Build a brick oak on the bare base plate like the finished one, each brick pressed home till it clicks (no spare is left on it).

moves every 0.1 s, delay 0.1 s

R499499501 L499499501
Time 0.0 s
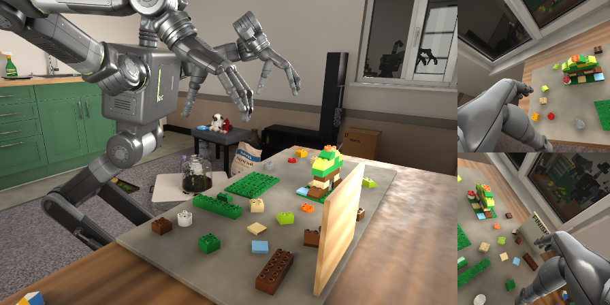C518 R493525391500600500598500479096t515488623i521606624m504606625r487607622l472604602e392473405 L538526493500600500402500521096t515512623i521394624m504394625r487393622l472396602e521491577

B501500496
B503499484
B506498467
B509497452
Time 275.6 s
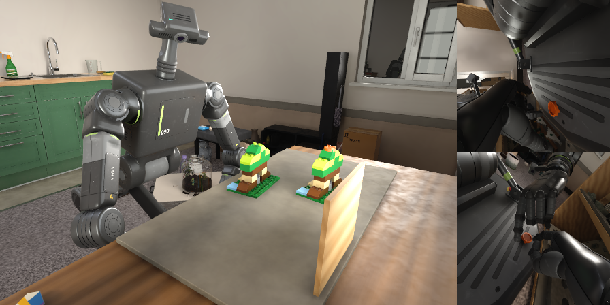C518 R462708473502600510565491576000t533578594i529610621m505541564r490537559l478538555e419601412 L469703492521573435595500531072t515512623i516395624m506456574r490460566l478461560e508609575

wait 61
R500500500 L500500500t500489502i499512502
R500501501 L500502500t500484502i499517502
R500502501 L500504500t500485501i500516501
R500503502 L500505500t500489500i500511500
R500503503 L499506500t500490500i500511500
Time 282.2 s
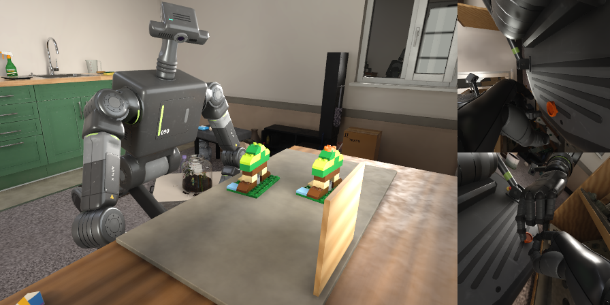C518 R462709473502600510565492576000t533578594i529610621m505541564r490537559l478538555e419601412 L470705492521573435595500531046t515495625i515413625m506456574r490460566l478461560e507610574

R500503503 L499507500t500494500i500505500
R500503502 L499508501t500495500i500505500
R500503502 L500508501t500497500
R500502502 L500507500t500497500
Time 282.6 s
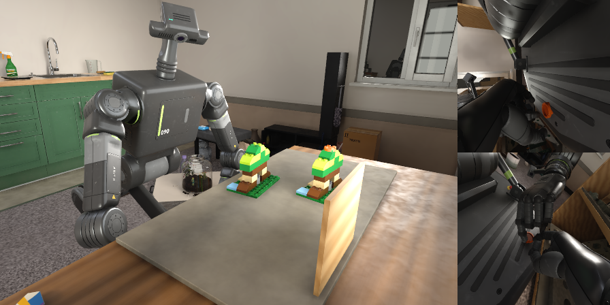C518 R462711474502600510565491576000t533578594i529610621m505541564r490537559l478538555e420602414 L469708492521573435595500531035t515488625i515420625m506456574r490460566l478461560e505611572

R500502501 L500507500t500497500i500501500
L500505501t500499500i500503500
L499503501t501494499i501508499m500500498r500500499l500500498
Lt500499500i500502500m499500500r500500501l501500500
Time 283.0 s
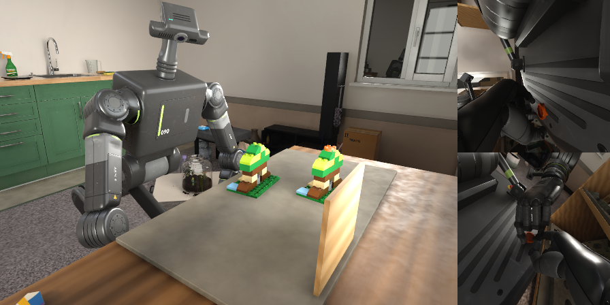C518 R462711475502600510565491576000t533578594i529610621m505541564r490537559l478538555e421603414 L469711492521573435595500531030t515485625i515424625m506456574r490460565l478461560e504612571

Li500498500
Lm500500501l500500501
Li500497500
hold
hold
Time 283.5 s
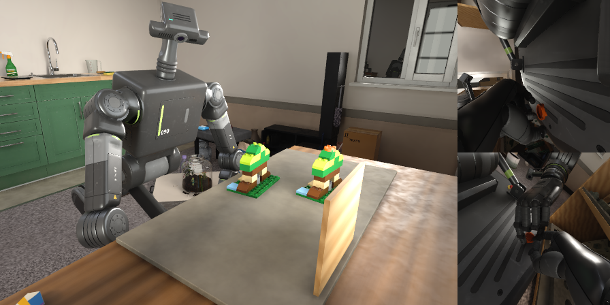C518 R462711475502600510565491576000t533578594i529610621m505541564r490537559l478538555e421603414 L469711492521573435595500531031t515485625i515422625m506456574r490460566l478461560e504612571

hold
R500500500
R500501500
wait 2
R500500500
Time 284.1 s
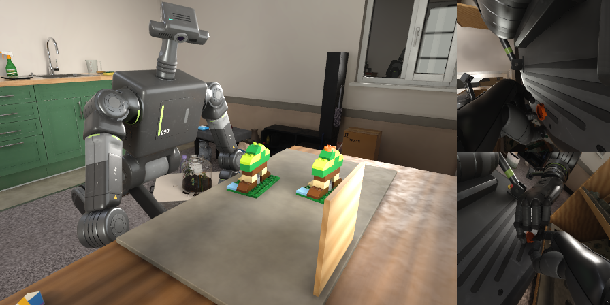C518 R462712475502600510565491576000t533578594i529610621m505541564r490537559l478538555e421603415 L469711492521573435595500531031t515485625i515422625m506456574r490460566l478461560e504612571

R500500499
R500500499
R500500498
hold
R501500498
hold
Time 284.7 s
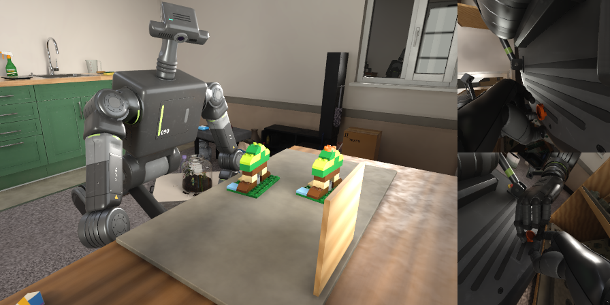C518 R462712474502600510565491576000t533578594i529610621m505541564r490537559l478538555e422603415 L469711492521573435595500531031t515485625i515422625m506456574r490460566l478461560e504612571

hold
hold
R500499499
hold
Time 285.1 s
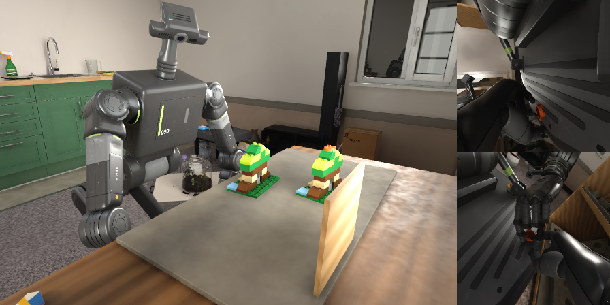C518 R463712474502600510565491576000t533578594i529610621m505541564r490537559l478538555e422602415 L469711492521573435595500531031t515485625i515422625m506456574r490460566l478461560e504612571

hold
hold
hold
hold
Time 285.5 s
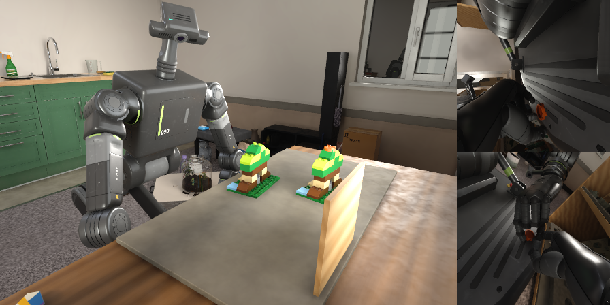C518 R463712473502600510565491576000t533578594i529610621m505541564r490537559l478538555e422602414 L469711492521573435595500531031t515485625i515422625m506456574r490460566l478461560e504612571

R499498502
R499498503
R499498504
R500499504
hold
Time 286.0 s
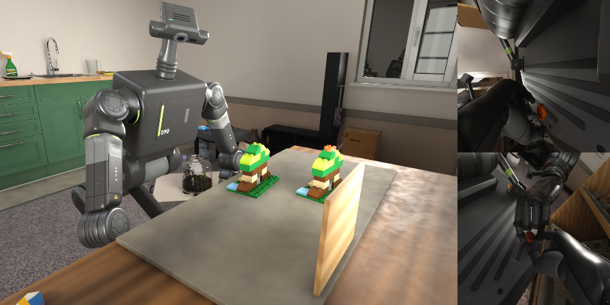C518 R462712475502600510565491576000t533578594i529610621m505541564r490537559l478538555e421603415 L469711492521573435595500531031t515485625i515422625m506456574r490460566l478461560e504612571

hold
R500500500
R500501500
hold
hold
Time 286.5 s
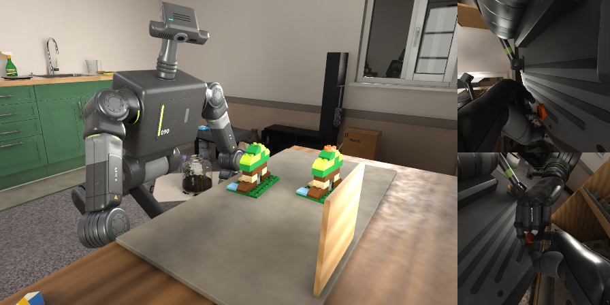C518 R462712475502600510565491576000t533578594i529610621m505541564r490537559l478538555e421603415 L469711492521573435595500531031t515485625i515422625m506456574r490460566l478461560e504612571

R499500500
hold
R500501500i499500500
Ri499499501
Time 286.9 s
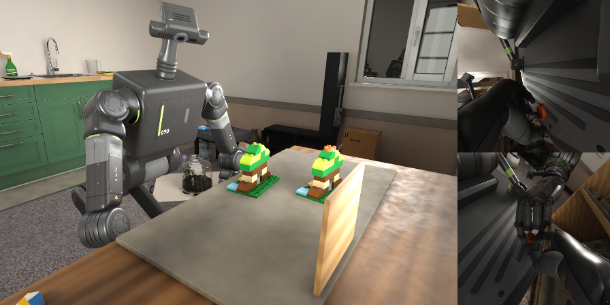C518 R462712475502599510565491576000t533578594i529610621m505541564r490537559l478538555e421603415 L469711492521573435595500531031t515485625i515422625m506456574r490460566l478461560e504612571

hold
R500499500
hold
hold
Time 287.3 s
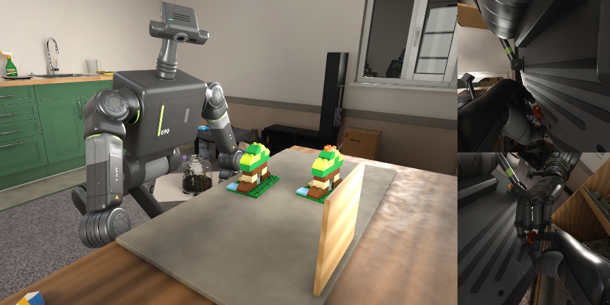C518 R462713475502600510565491576000t533578594i528610622m505541564r490537559l478538555e421603415 L469711492521573435595500531031t515485625i515422625m506456574r490460566l478461560e504612571

hold
hold
hold
L500500499t500497500i500502500
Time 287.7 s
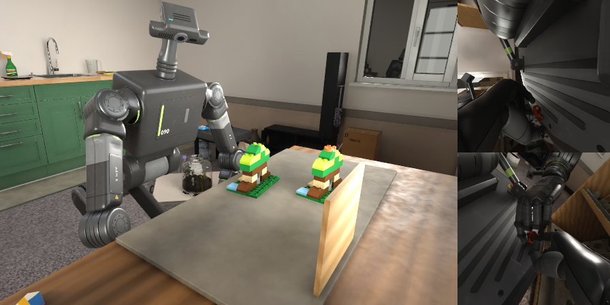C518 R462712475502600510565491576000t533578594i528609622m505541564r490537559l478538555e421603415 L469711492521573435595500531031t515485625i515422625m506456574r490460566l478461560e504612571

Lt500492499i500507499m500500498r500500498l501500498
L500500499t500496500i500504500m500500501r499500500l501500500
Lt500496500i500504500m500501500r500500499l500500499
Lt500501500i500499500m500500501r500500501l500500501
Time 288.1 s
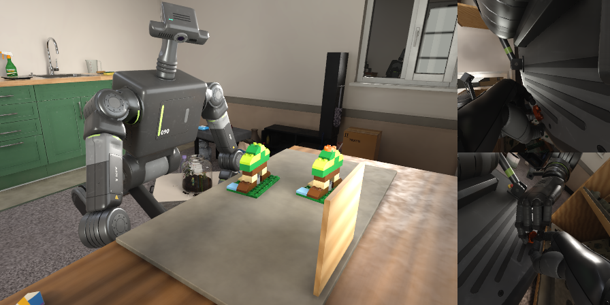C518 R462712475502600510565491576000t533578594i528609622m505541564r490537559l478538555e421603415 L469711492521573435595500531023t515480624i515426625m506456574r490460566l479461559e504612570

Lt500499500i500502500
Lt500496500i500504500
hold
Lt500495500i500504500
Lt500496500i500504500
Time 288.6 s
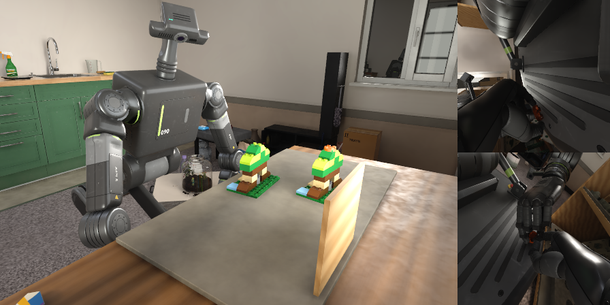C518 R462712475502600510565491576000t533578594i528609622m505541564r490537559l478538555e421603415 L469711492521573435595500531018t515476624i515430625m506457574r490460566l479461560e503612570

Lt500496500i500504500
Lt500497499i500503499r500500499
Lt501493498i501507498m500500498r500500498l500500498
Lt501489497i501511497m500500497r500500497
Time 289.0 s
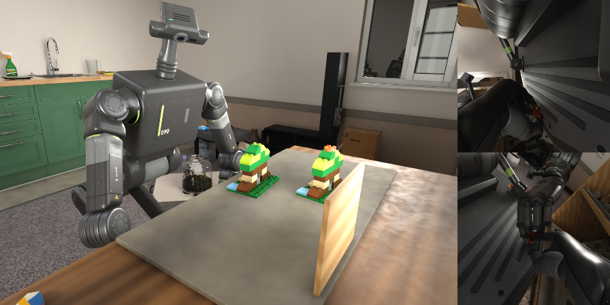C518 R462712475502600510565491576000t533578594i528609622m505541564r490537559l478538555e421603415 L469711492521573435595500531016t515475625i515431625m506457574r490460566l479461560e504612570

Li501510498m500500497r500500497l501500497
Li501510498m500500497r500500497
Lm500500497r500500497l501499497
Lm500500497r500500497
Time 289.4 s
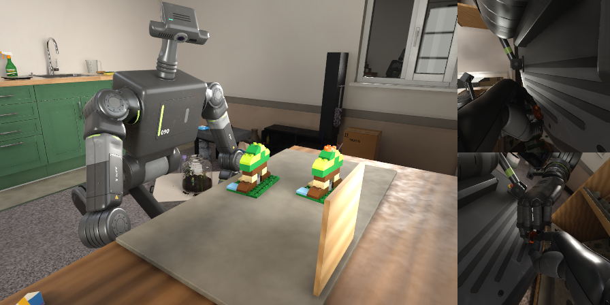C518 R462712475502600510565491576000t533578594i528609622m505541564r490537559l478538555e421603415 L469711492521573435595500531015t515474624i515432625m506456570r490460562l479461557e504612570

hold
Lm500500497r500500497l500500498
hold
hold
R500497499 Lt500490498m500500497r500499498l500499498
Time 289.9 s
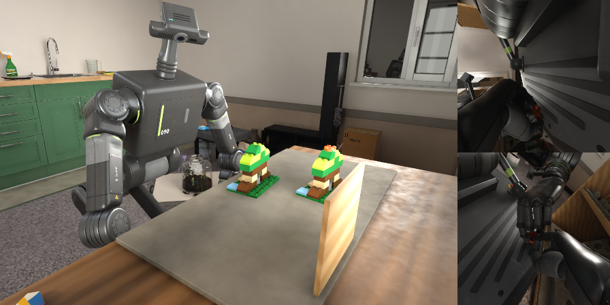C518 R462712475502600510565491576000t533578594i528609622m505541564r490537559l478538555e421603415 L469711492521573435595500531015t515474624i515432625m506456566r491460558l479460553e504612570

R500496498
R500494496
R499494494 L499499500m500499499r499499499l500499499
R498493491 L499498500
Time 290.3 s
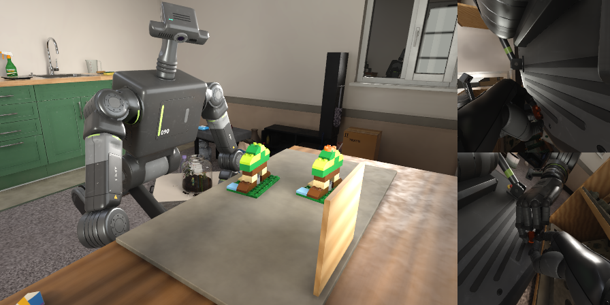C518 R462711474502600510565491576000t533578594i528609622m505541564r490537559l478538555e421602413 L469711492521573435595500531015t515474624i515432625m507456563r491459557l479459552e503612570

R495494487 L500496500
R492494481 L500495500r500498499
R490495479 L500493500
R490495478 L500492500
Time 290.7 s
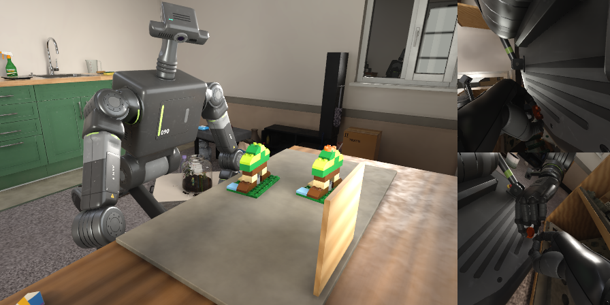C518 R460709468502600510565491576000t533578594i528609622m505541564r490537559l478538555e419598409 L469710491521573435595500531015t515474624i515432625m506455563r490458556l478458551e504612572

R491496482 L500492500
R493497486 L500493501
R495498493 L500495500
R498499497 L500497500
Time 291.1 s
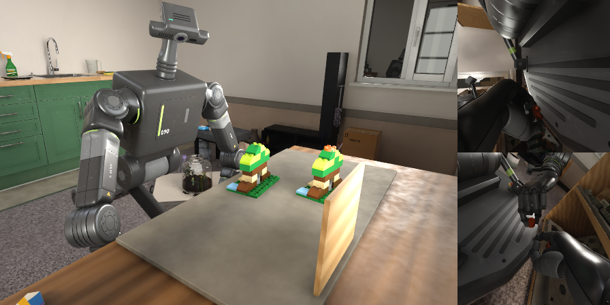C518 R457708461502599510565491576000t533578594i528609622m505541564r490537559l478538555e419595405 L469707492521573435595500531015t515474624i515432625m506455563r490457556l478458551e506611573

R499499499500499500500
hold
hold
L500499500
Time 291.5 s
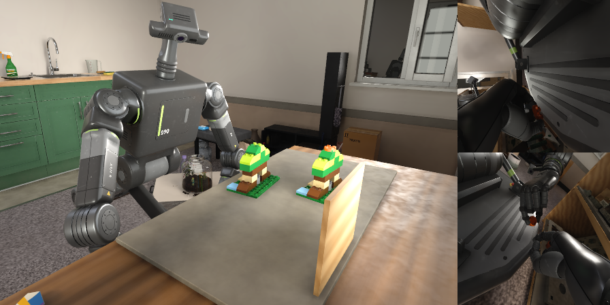C518 R456707460502599510564491576000t533578594i528609622m505541564r490537559l478538555e419595405 L469706491521573435595500531015t515474624i515432625m506455563r490457556l478458551e506611573

R502494499500500499500e497495502 L502494499e498494500
R503485498e496485505 L503485498499500499500e496485500
R503476498499501499500e495475507 L503476498e494476501
R501471500i501500499e495471507 L500472500e494472502
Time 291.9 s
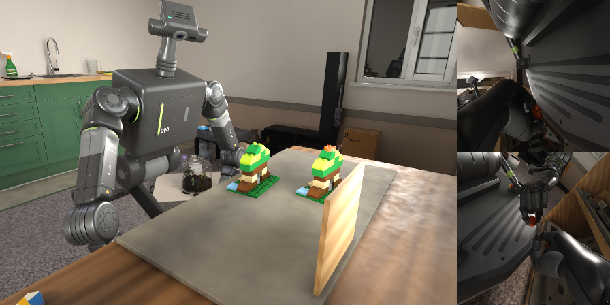C518 R457704460503599510564491576000t533578594i528609622m505541564r490537559l478538555e418589406 L470702491522573435595499531015t515474624i515432625m506455563r490457556l478458551e505606574

R500471501e495471506 L499471500e495472502
R500474500e497474507 L499474500e495474501
R499479501i500501500e498477509 L499479501e493476499
R498480502e498478510 L498480502e492477499
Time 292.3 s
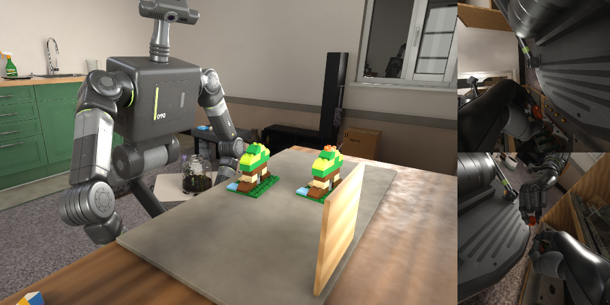C518 R458692460503600509565491576000t533578594i529609621m505541564r490537559l478538555e416578409 L470692491522573435595499531015t515474624i515432625m506455563r490457556l478458551e503595574

R498484502e498481513 L498483502e489478498
R497490502501500501500e498487514 L498490502501500501500e488484497
R498497502 L498497502
hold
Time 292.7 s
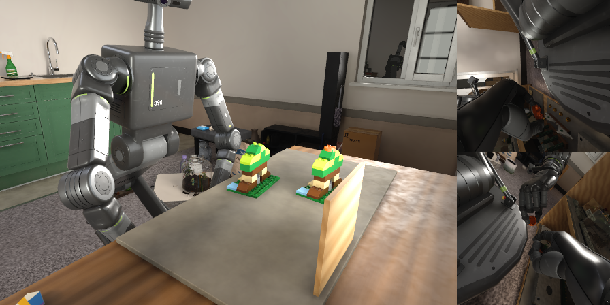C518 R457687460502599510565491576000t533578594i529610621m505541564r490537559l478538555e416573414 L469686492521573435595500531015t515474624i515432625m506455563r490457556l478458551e498588573

R500500500
hold
hold
hold
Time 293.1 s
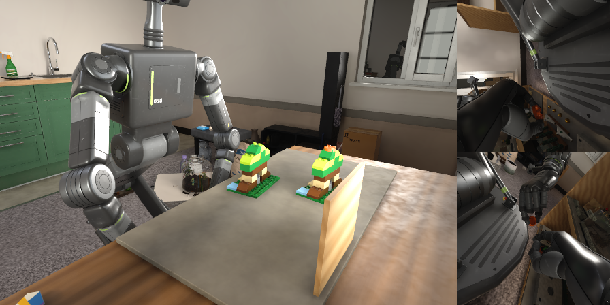C518 R457688461502599510565491576000t533578594i529610621m505541564r490537559l478538555e415573414 L469686492521573435595500531015t515474624i515432625m506455563r490457556l478458551e499588573

Re495501500
Re491503501
Re489504502
Re489503503
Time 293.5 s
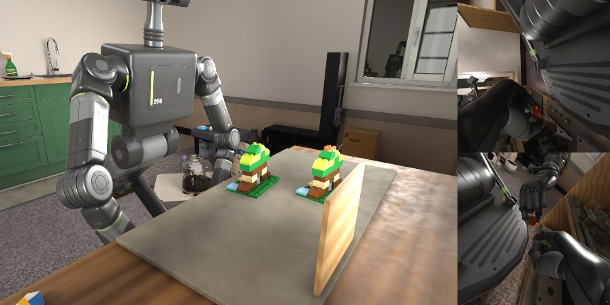C518 R457688461502599510565491576000t533578594i529610621m505541564r490537559l478538555e413574414 L469686492521573435595500531015t515474624i515432625m506455563r490457556l478458551e499589573

Re489504503
Re489504503
Re489504504
Re489504505
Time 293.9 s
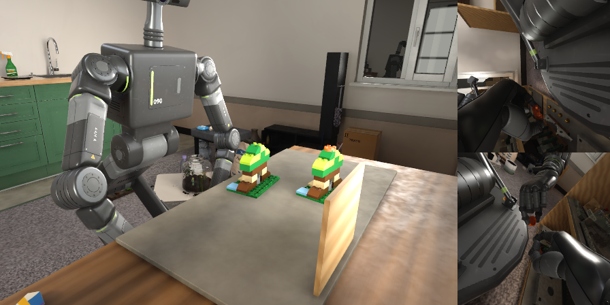C518 R457687461502599510565491576000t533578594i529610621m505541564r490537559l478538555e408576415 L469686492521573435595500531015t515474624i515432625m506455563r490457556l478458551e499588573

Re489504505
Re488505505
Re488505506
Re487506508
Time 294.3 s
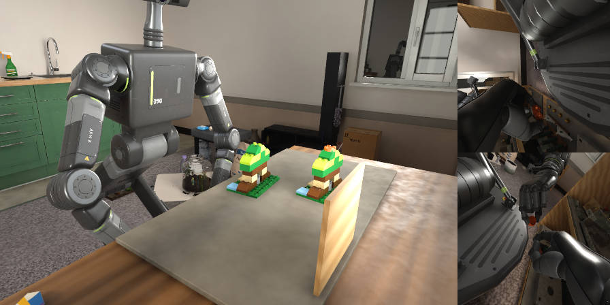C518 R456688461502599510565491576000t533578594i529610621m505541564r490537559l478538555e404578418 L469686492521573435595500531015t515474624i515432625m506455563r490457556l478458551e499589573

Re487506509
Re486507510
Re486507511
Re486508513
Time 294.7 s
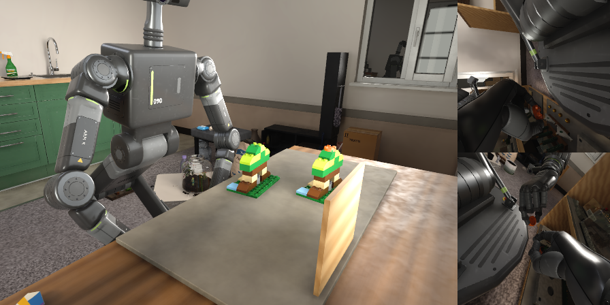C518 R456688461502599510565491576000t533578594i529610621m505541564r490537559l478538555e398580422 L469686492521573435595500531015t515474624i515432625m506455563r490457556l478458551e499589573

R501499500e486508515
Re486508517
Re487509519
R498497499e487505513 L501497501501499500500
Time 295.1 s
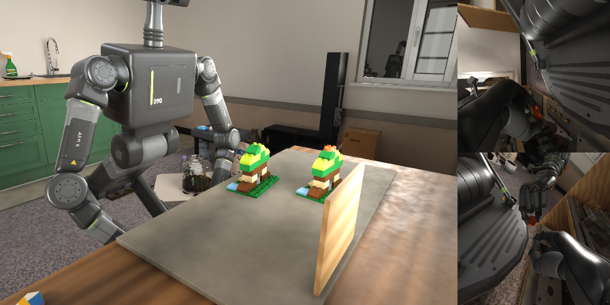C518 R457687461502599510564491576000t533578594i529610621m505541564r490537559l478538555e393584428 L469686492521573435595500531015t515474624i515432625m506455563r490457556l478458551e499588573

R495492497499500500500e487498501 L503493503502497501500
R492484493498501500500 L506486507503495502500
R488476490498502500500 L508479510505493503500
R484470487497502501500 L511474513507491504500
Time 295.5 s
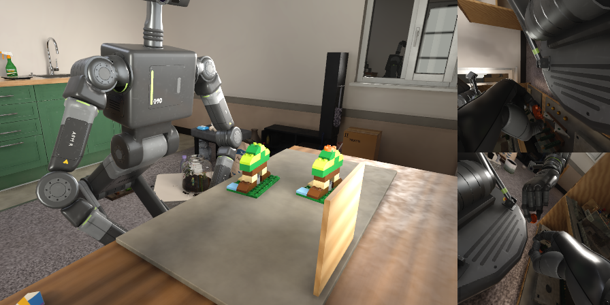C518 R453682458502600508565493575000t533578594i529610621m505541564r490537559l478538555e386581426 L471682494523577440593500537015t515474624i515432625m506455563r490457556l478458551e503586578

R481463485497502501500 L514468516509489504500
R480458482496503501500 L516465519510487505500
R477455481496503501500 L518463521510486506500
R477453481496503501500 L521462523510486506500
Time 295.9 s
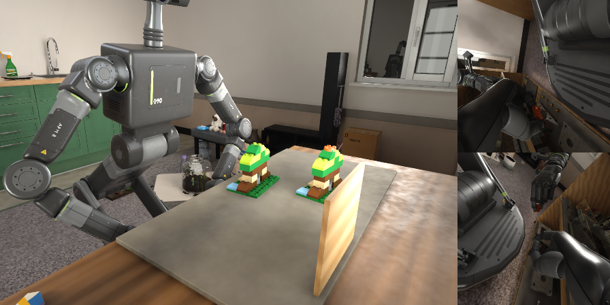C518 R445666451501600502568498573000t533578594i529610621m505541564r490537559l478538555e375567414 L478668502527585455585501552015t515474624i515432625m506455563r490457556l478458551e515576586

R478453480 L524461526508488506500
R479452479499502501500 L526460529507489506500
R480451479 L527462530506490506500
R482451480 L528462529506490506500
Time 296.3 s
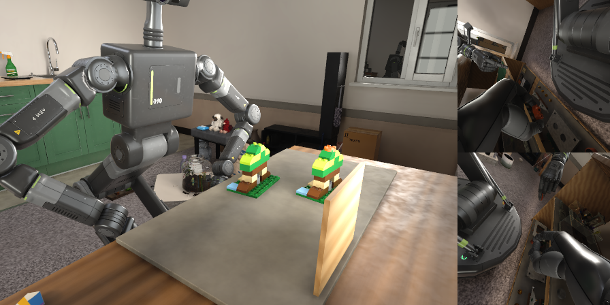C518 R436646443500600499570500571000t533578594i529610621m505541564r490537559l478538555e364549406 L488653514526592469575501566015t515474624i515432625m506455563r490457556l478458551e525561597

R484450479 L528463530506490506500
R485450480500501500500 L528462529506490507500
R487449481500502500500 L528461528506490507500
R489450482501503500500 L527460526506490506500
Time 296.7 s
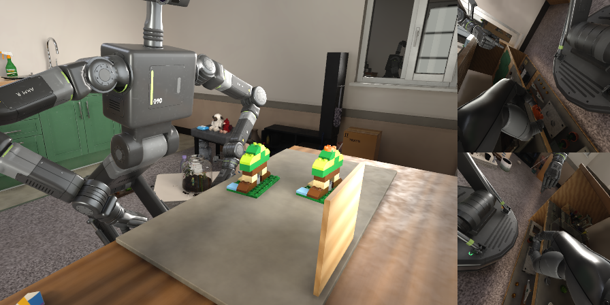C518 R430626435500600499571500570000t533578594i529610621m505541564r490537559l478538555e358527401 L499638526521596481565501576015t515474624i515432625m506455563r490457556l478458551e531541606

R492453483501504500500 L523462523506491505500
R494456485500505500500 L520464519505492505500e495458519
R497456484500505500500 L520462517504491505500e486462523
R499454484500505500500 L519459516503490505500
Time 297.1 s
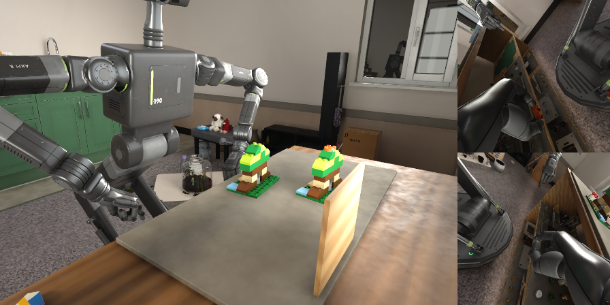C518 R427607429500600499575500566000t533578594i529610621m505541564r490537559l478538555e356505402 L507622535516598490555500583015t515474624i515432625m506455563r490457556l478458551e529522614

R501452483500505500500 L519455513502488506500
R504449482500506500500e490459519 L519451512502488506500
R508448480501507500500e489467521 L520448508502488506500
R512448479501508500500e490474520 L520447505503487506500
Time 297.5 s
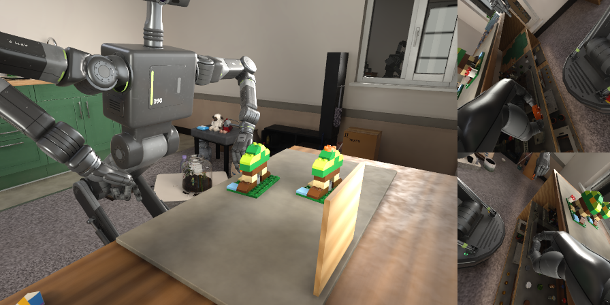C518 R428587422500600499580500559000t533578594i529610621m505541564r490537559l478538555e353488409 L515603540510599494541501591015t515474624i515432625m506455563r490457556l478458551e514512627

R517451477501510500500 L522448499503487507500
R522454475500512500500 L525449494503487507500
R525457475500513500500 L526454489502486508500
R525462477500513500500 L525462486502486510500
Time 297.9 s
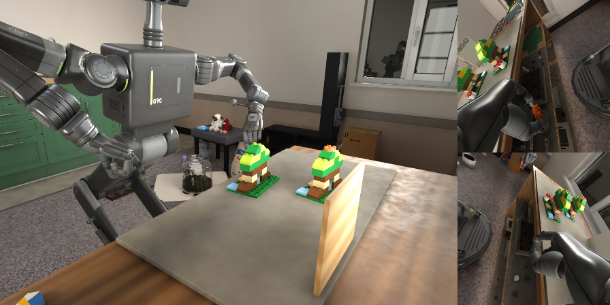C518 R436569412500600500589500546000t533578594i529610621m505541564r490537559l478538555e352480414 L523583539501600499523501597015t515474624i515432625m506455563r490457556l478458551e507511631

R523467480500512500500 L526468483501486512500
R520474483500510500500 L525473481500486513500
R516481487500507500500 L525478478500486513500
R511486490500505500500 L525481476500486513500
